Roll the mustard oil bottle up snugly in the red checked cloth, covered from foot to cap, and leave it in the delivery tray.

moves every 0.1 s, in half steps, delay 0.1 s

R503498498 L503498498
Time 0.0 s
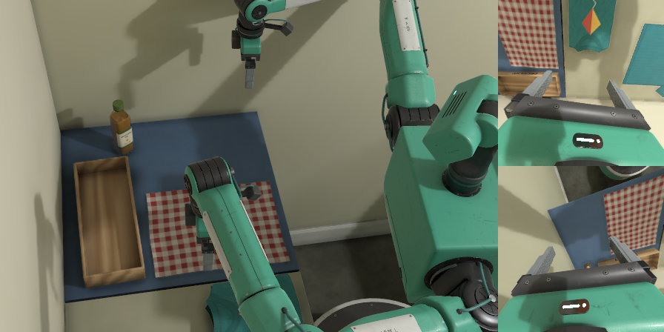C550 R518810588501600500507500400110e604755623 L497809452500600500507500400110e539767369

B499505500
B498518500
B497530500
B497533500
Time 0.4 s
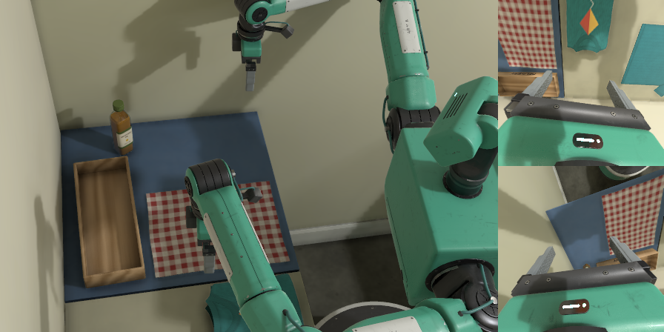C550 R519811585501600499507499400110e605755620 L498809449500600499507499400110e540767366

B497524500
hold
hold
hold
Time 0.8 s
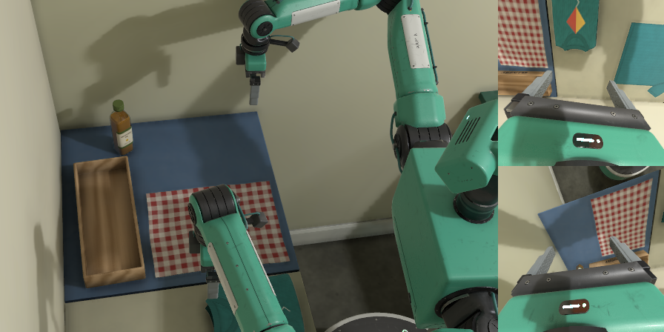C550 R520810575501600500507500400110e607755610 L500809438500600500507500400110e542767357

hold
hold
L503498486
hold
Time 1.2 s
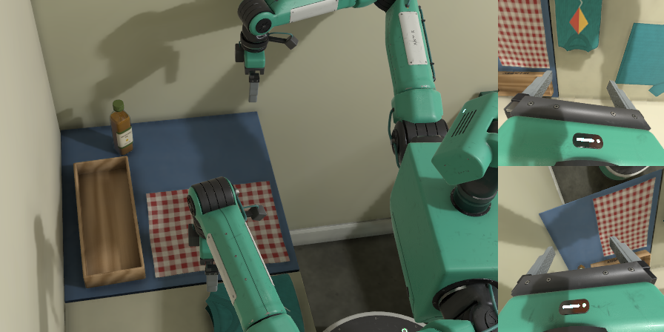C550 R520810576501600500507500400110e607755610 L500809439500600499507499400110e541767357

hold
hold
hold
R504494495 L504496495
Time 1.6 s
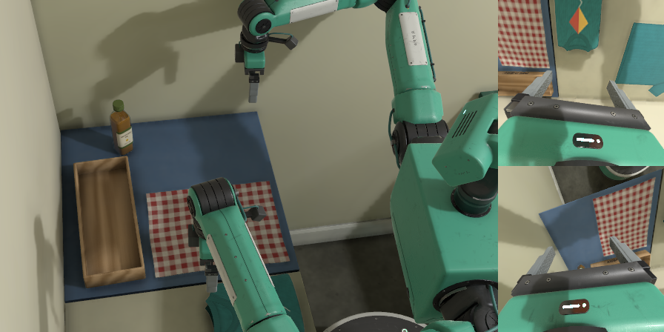C550 R520811576501600500507500400110e607755610 L500809440500600499507499400110e541767357

R504484495e495484499 L504486495e498490501
R503470498e495470499 L502470496e498474504
R502456499e496458498 L502456499e498460504
R502446499e495452496 L503448501e499456505
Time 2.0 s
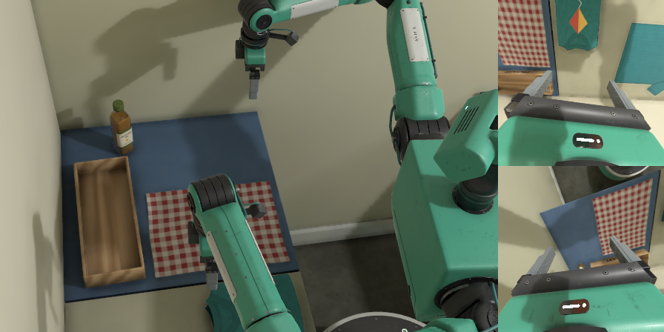C550 R520805576501600500507500400110e607749610 L500803439500600499507499400110e542762357

R503446498e495450496 L503448498e499456505
R503454498e496454498 L502454496e499460503
R503460498e495458499 L502460496e499462503
R503460498e495458499 L502460499e498462504
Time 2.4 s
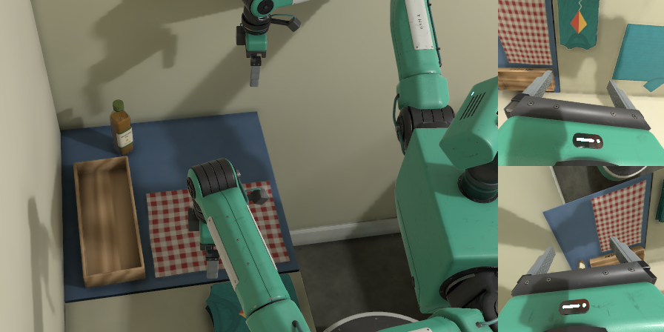C550 R520795576501600500507500400110e607740610 L500793439500600500507499400110e542752357

R503456498e495456499 L502458499e498460504
R502456499e495456499 L503458498e497460502
R503466498e494460501 L503466498e497464499
R503482498e496474500 L503482498e498480501
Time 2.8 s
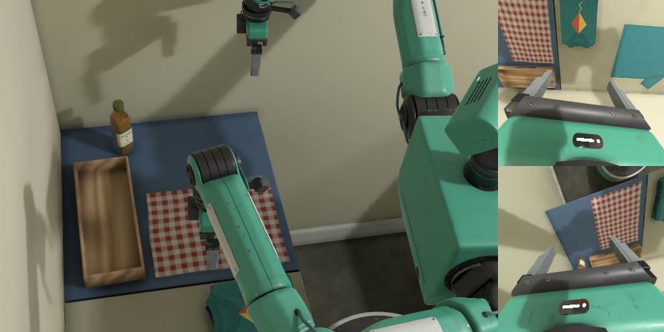C550 R520786576501600500507500400110e607731610 L500785439500600500507499400110e542743357

hold
hold
hold
hold
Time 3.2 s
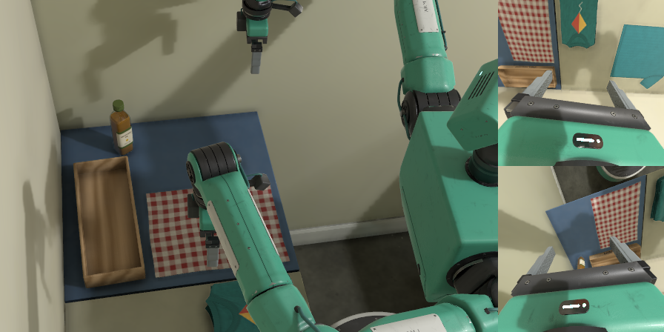C550 R520786576501600500507500400110e607730610 L500785439500600499507499400110e541743357

hold
R504498500
R503506510503494501500
R503518524507488503500
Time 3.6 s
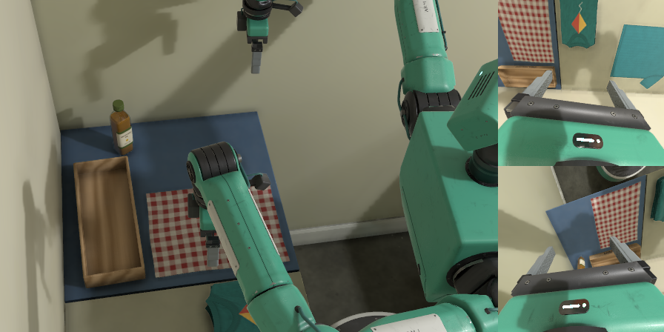C550 R520787577501600501509501400110e607731611 L500785439500600500507499400110e542743357

R502532538509480506500
R502544550512474504500
R500556558516466504500e507560524
R497568560519458505500e509580527
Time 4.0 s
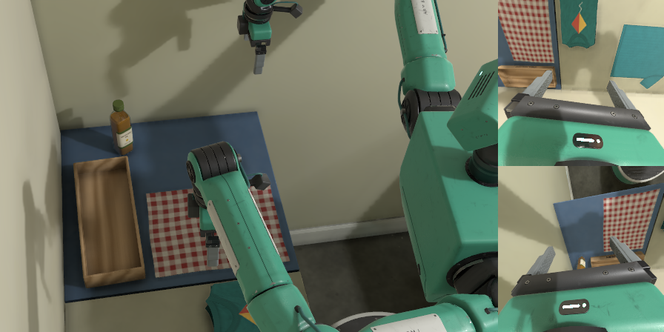C550 R520796587496600509528510404110e610742615 L500784439500600500507499400110e541743357

R494578555522450505500e507588524
R488584545525444503500e500596519
R478586530530440503500e487604513
R471584513533434501500e477612509
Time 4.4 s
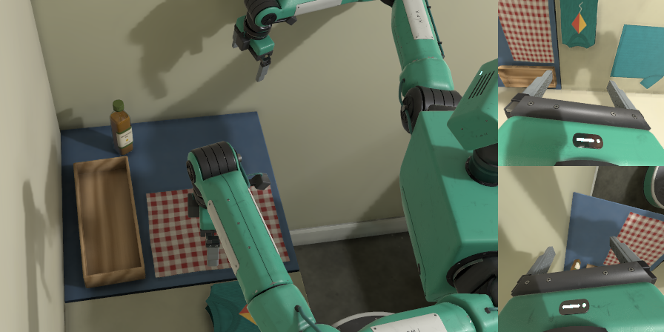C550 R516815597487596523563526427110e610762620 L500785439500600499507499400110e542743357

R461578493535430500500e471618502
R452570475536430502500e464620491
R441554454539430502500e452616482
R441542442539434502500e448602476
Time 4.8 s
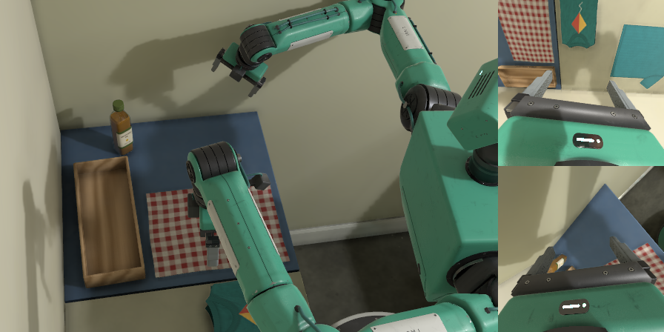C550 R505830593471588536589539477110e603786618 L500784439500600499507499400110e541743357

R440524431538438505500e447588471
R442512428535446504500e446574469
R450500430534454505500e448560468
R459494436529460506500
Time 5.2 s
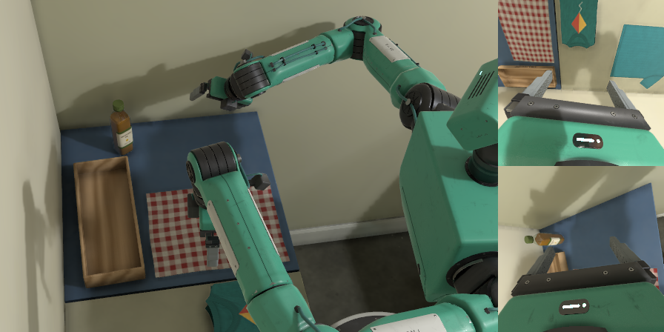C550 R492834578452577542588541525110e592801612 L500785439500600499507499400110e542743357

R471492448522470505500
R480492463515480505500
R489494478508490502500
R499496491
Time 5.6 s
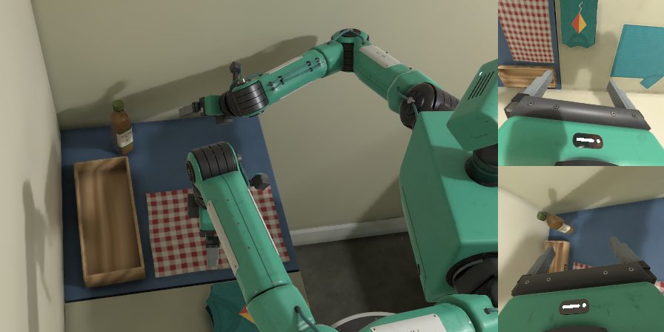C550 R487833570443570543581539544110e587806609 L500784439500600499507499400110e542743357

hold
hold
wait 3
R503496498
R504494495
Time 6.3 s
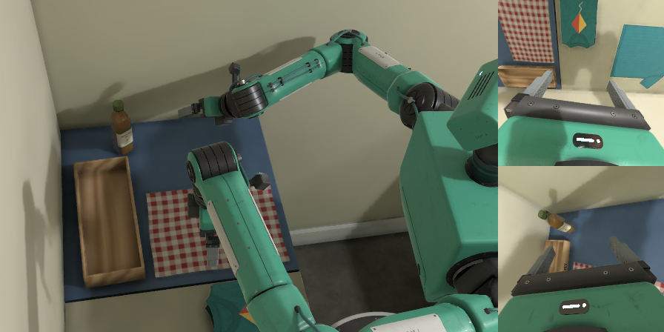C550 R487833569443570543581539544110e587806609 L500785439500600499507499400110e542743357

hold
hold
R499500498503500501497
R481512500509498499500
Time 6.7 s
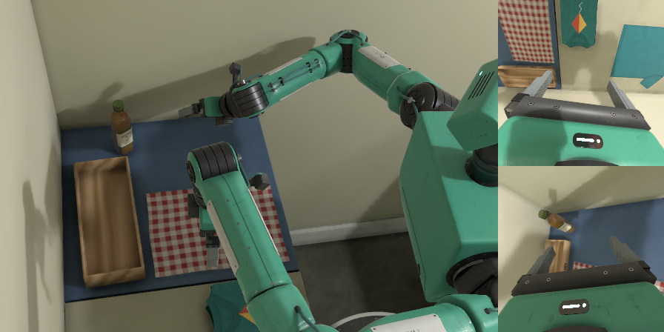C550 R487833569443570543581539544110e586806608 L500785439500600499507499400110e542743357

R460526499518496499495
R436540499528494497500
R422550498535492495495
R416554497536492494500
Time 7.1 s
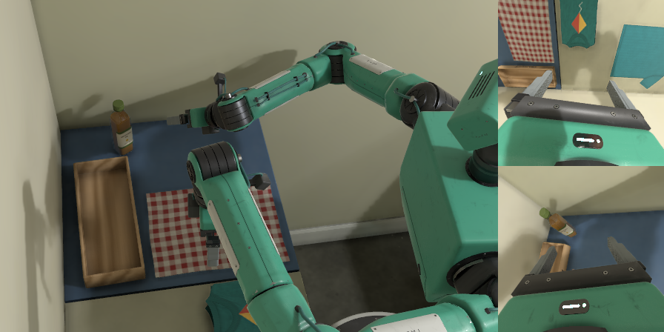C550 R474841569443562553580527554097e576814600 L500785439500600499507499400110e542743357

R414554496537492496496
R414552496537492496500
R418550496536492497497
R432542497531492497500
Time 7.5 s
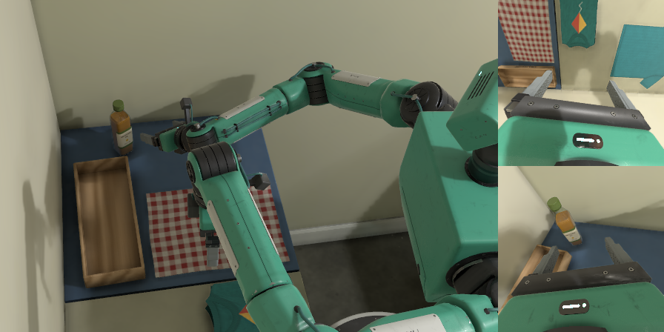C550 R455853569441548565577508563090e563821587 L500785439500600499507499400110e542742357

R451530497522494498500
R476514498512496500500
hold
hold
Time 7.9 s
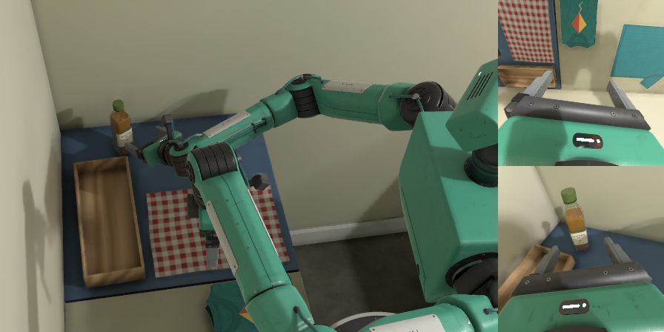C550 R448858569440542568575500566090e559823582 L500785439500600499507499400110e542742357

R503496498500500500500
R500498500500500500497
R486506511
R470514523500498500494
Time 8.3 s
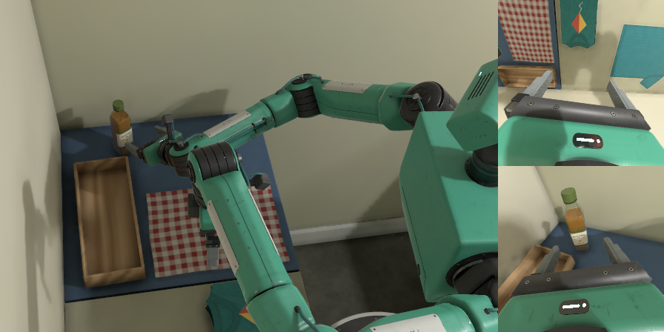C550 R447859570440542568575500566087e559823581 L500784439500600499507499400110e542742357

R455522534500496500500
R449528543500496500500
R453528542500496500500
R459522537500496500500
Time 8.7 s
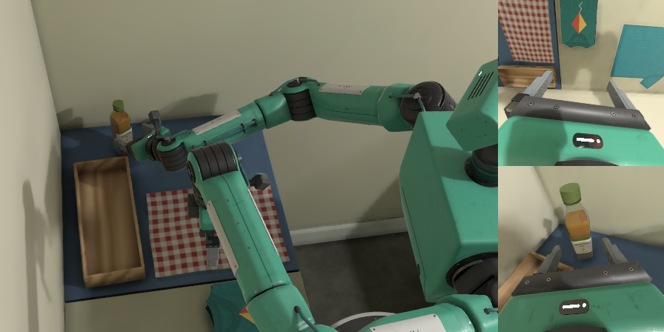C550 R437864578439542567574500568081e556823578 L500785439500600499507499400110e542742357

R467518534
R472518531
R474516530
R477512523
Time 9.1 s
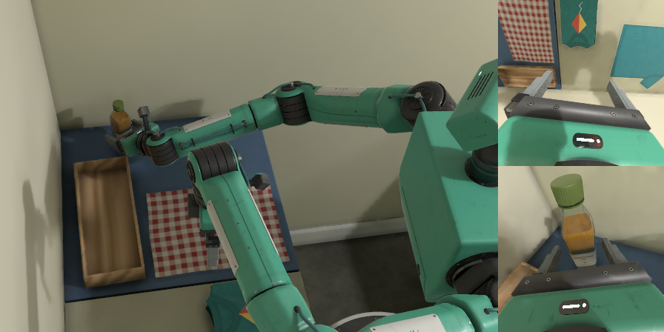C550 R429869585438542566573500569081e552822574 L500784439500600499507499400110e542742357

R488506512
hold
hold
R504496500500500500460
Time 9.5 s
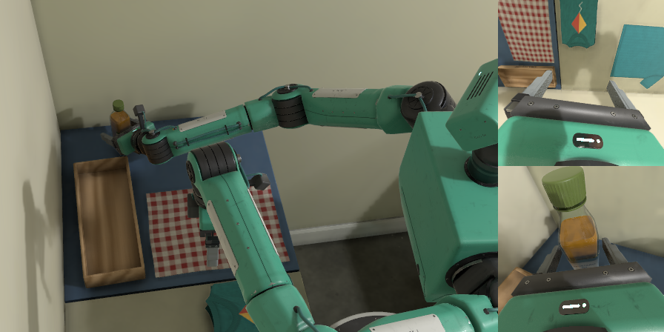C550 R426871588438542566573500569081e549822571 L500785439500600499507499400110e542742357

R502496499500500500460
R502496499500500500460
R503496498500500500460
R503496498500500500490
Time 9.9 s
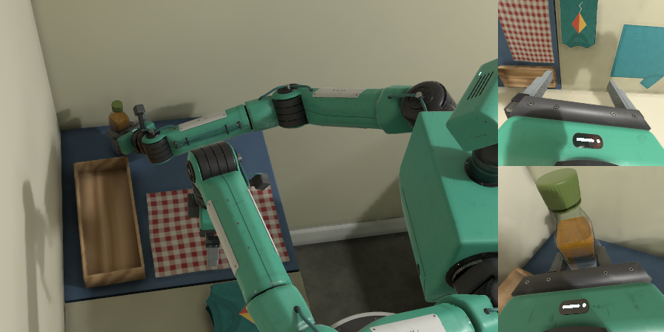C550 R426871588438542566573500569047e549822571 L500785439500600499507499400110e542742357

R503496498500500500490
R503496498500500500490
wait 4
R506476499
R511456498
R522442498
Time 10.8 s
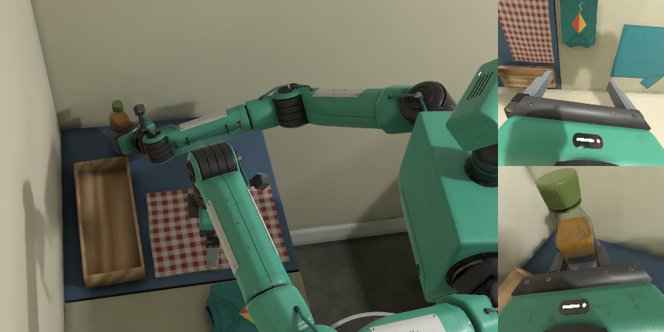C550 R427868588438542566573500569048e550821573 L499785439501600499507499400110e542742357

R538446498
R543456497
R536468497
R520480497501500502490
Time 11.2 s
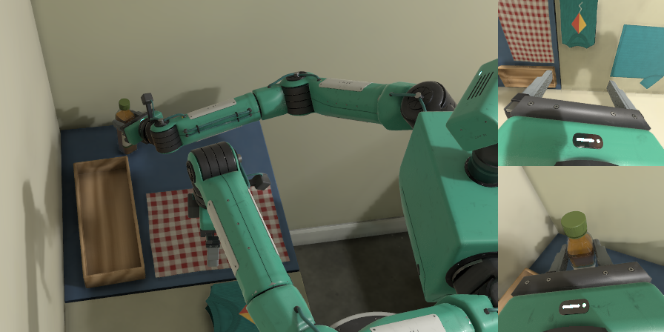C550 R434859588438543566573500569047e556819582 L500784439500600499507499400110e542742357

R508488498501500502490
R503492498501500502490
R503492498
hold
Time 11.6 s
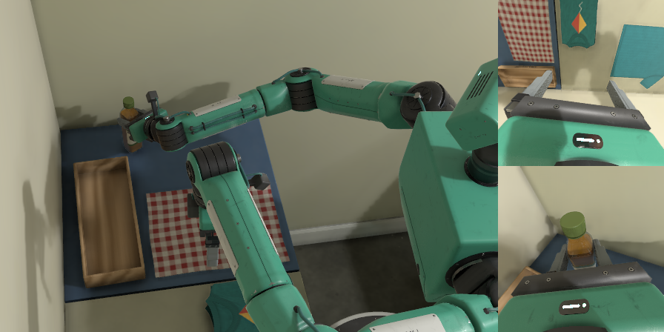C550 R436857588438542566573500569047e557819583 L500785439500600499507499400110e542742357

hold
hold
R503504498
R502514496
R503520498
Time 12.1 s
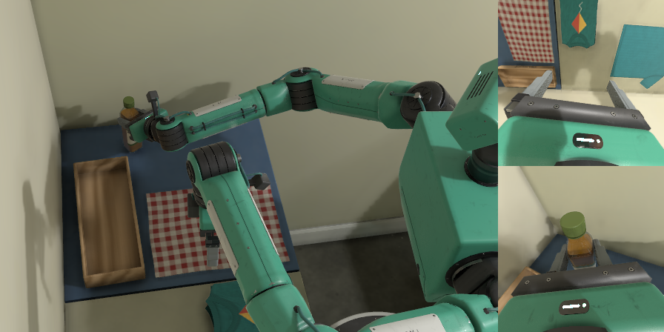C550 R436858588437542566572500569047e557819583 L500785439500600499507499400110e542742357

R502520499500500500521
R503514498
hold
hold
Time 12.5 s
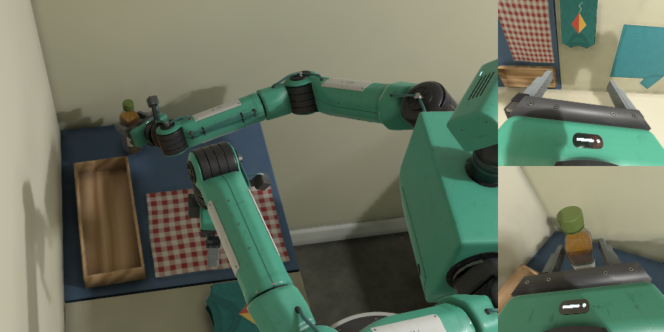C550 R436862588437542566573500569068e557821582 L500784439500600500507499400110e542742357

R503498498
R503512498
R502528499
R501534497
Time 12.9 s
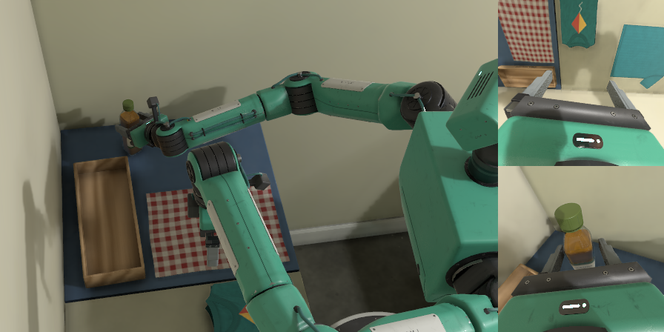C550 R436865588437542566572500569068e557822580 L500784439500600499507499400110e542742357

R502532499
R503518498
hold
hold
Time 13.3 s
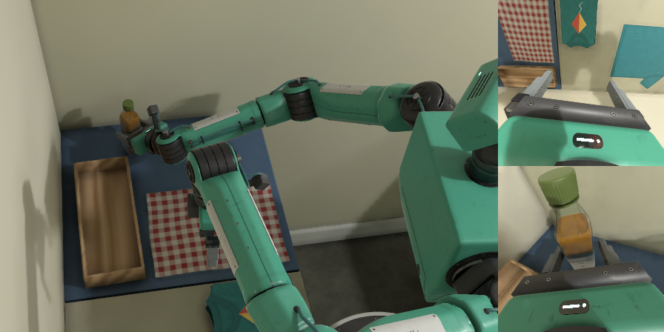C550 R436871588437542566572500569068e557823579 L500785439500600499507499400110e542742357

R503496498500500500460
R502498499500500500460
R502498499500500500460
R503498498500500500490
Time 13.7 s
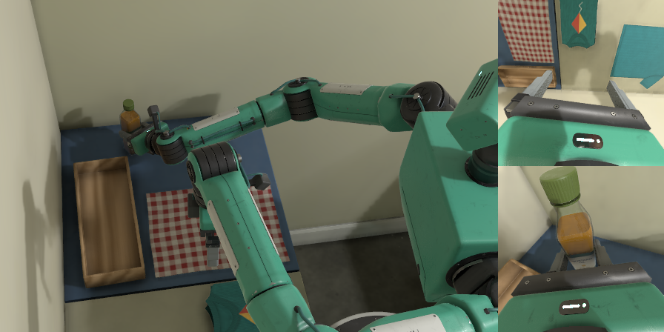C550 R436871588437542566572500569047e557823579 L500784439500600499507499400110e542742357

R503498498500500500490
R502498499500500500490
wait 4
R505482497
R509464495
R516448492
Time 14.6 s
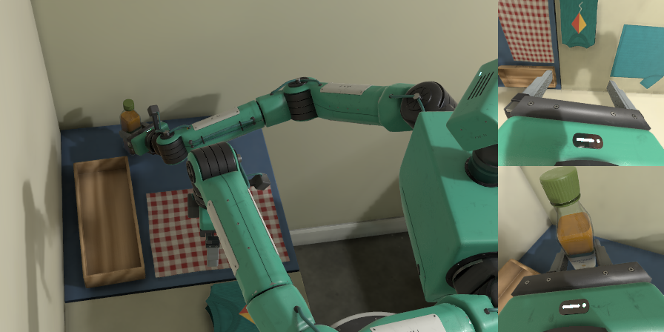C550 R436869587438542566572500569047e557823580 L499785439501600499507499400110e542743357

R525444487
R528452485
R525464487
R514480492
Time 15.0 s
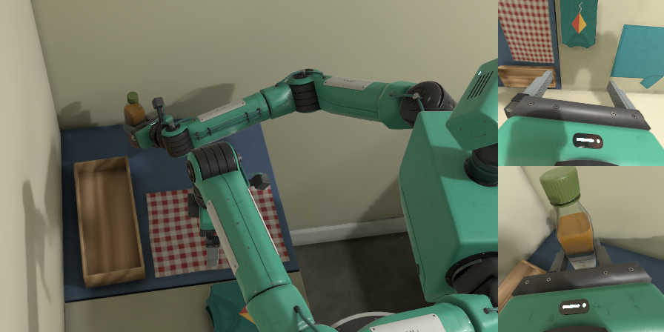C550 R441860585438542566572500569047e561820585 L500784439500600499507499400110e542742357

R505490497
hold
hold
hold
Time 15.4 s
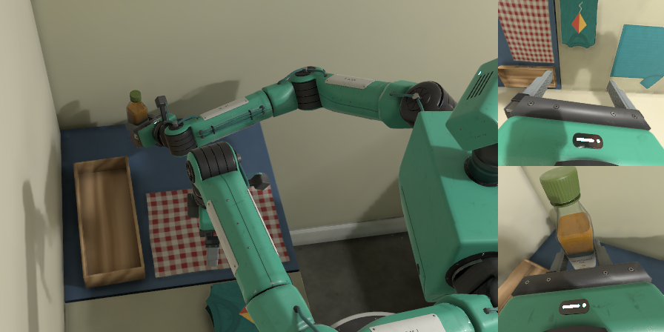C550 R442859585438542566572500569047e561820586 L500785439500600499507499400110e542742357

hold
R503494498
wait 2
R514494484492500498500 L498512504502490499496
R527496467482500494500 L492530510503480498490
R537498454476500491500 L487546517503472498500
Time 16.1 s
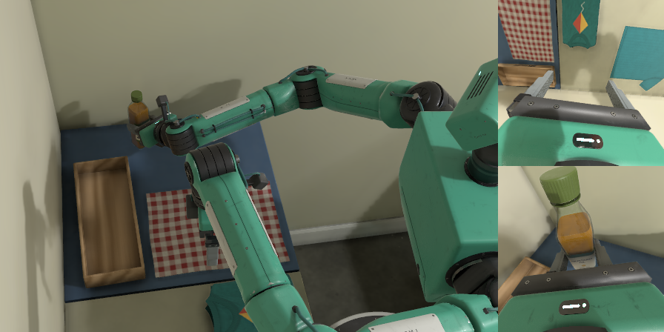C550 R445859582439548563572503569047e562820587 L498788441501600501515500401100e541744358

R544500445468500489500e510494513 L484552519505466497493
R548500440465500489500 L481556523507464496500
R550498439464500487500 L481558523505462497494
R550500439464500487500 L481560523505462497500
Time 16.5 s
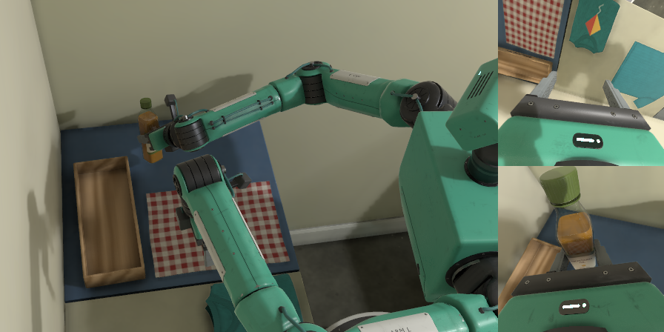C550 R454860569444568548573513567047e566819590 L494800446504600505540503409087e537750361

R550498439464500487500 L480558521505462497493
R551502438466502486500 L481558523507462496500
R549504438466504486500 L480558524508462498494
R550508439466506483500 L480558524506462499500
